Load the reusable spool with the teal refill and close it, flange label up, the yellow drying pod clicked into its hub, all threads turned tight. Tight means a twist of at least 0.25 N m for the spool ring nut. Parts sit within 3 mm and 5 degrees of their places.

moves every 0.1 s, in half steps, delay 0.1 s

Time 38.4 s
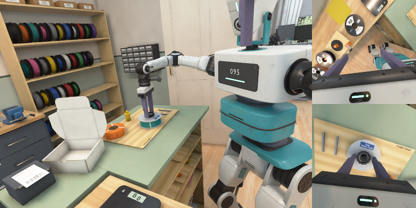C519 R480599491500600500465500406057e531530546 L555507334500600500467500594128e621475326

hold
R500502500500508500500
R500502500500550500500
R500504500500594500500e502494500
R500506500500612500500
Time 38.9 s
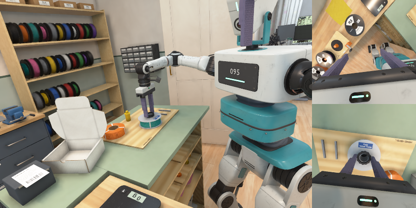C519 R480599491500600500442500419057e531530546 L555507334500600500467500594128e621475326

R500506500500616500500
R500508500500616500500
R500508500500616500500e499496498
R500508500500616500500
R500508500500616500500
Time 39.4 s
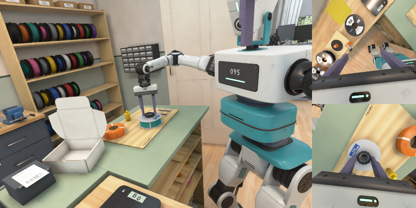C519 R480599491500600500401500516057e531529546 L555507334500600500467500594128e621475326

R500508500500616500500
R500508500500616500500
R500508500500616500500e499496498
R500508500500618500500e502492500
R500508500500618500500
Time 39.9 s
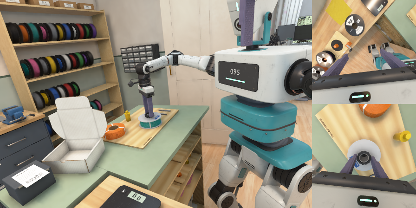C519 R480599491500600500471500596057e531529546 L555507334500600500467500594128e621475326

R500508500500616500500
R500508500500616500500
R500506500500616500500
R500506500500616500500e499494498
R500504500500616500500
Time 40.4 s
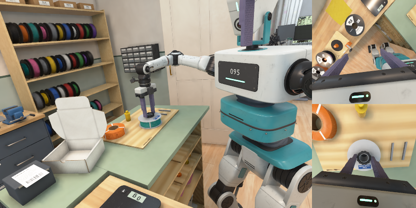C519 R480600491500600500573500568057e531530546 L555507334500600500467500594128e621475326

R500502500500616500500
R500502500500608500500
R500500500500568500500
hold
hold
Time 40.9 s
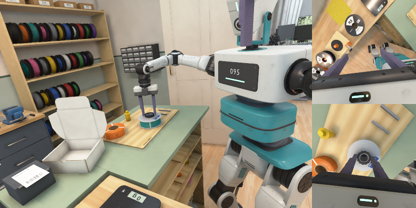C519 R480600491500600500599500489057e531529546 L555507334500600500467500594128e621475326

hold
R500500500500500500512
hold
hold
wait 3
R500500500500474500500
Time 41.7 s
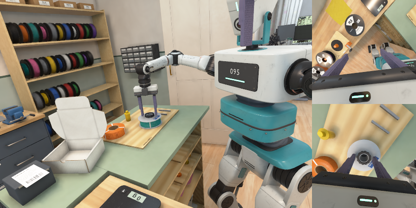C519 R480600491500600500599500489069e531529546 L555507334500600500467500594128e621475326

R500500500500426500500e502494500
R500502500500394500500
R500500500500386500500
R500500502500384498500
R500500500500384500500
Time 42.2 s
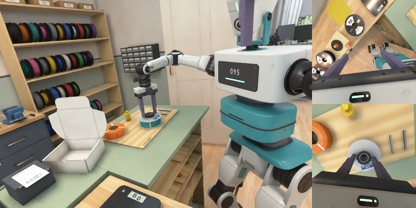C519 R480600491500600500576500565069e531529546 L555507334500600500467500594128e621475326

R500502500500384500500e500500500
R500500500500384500500
R498500500500384500500
R500500500500384500500e502496500
R500500500500386500500
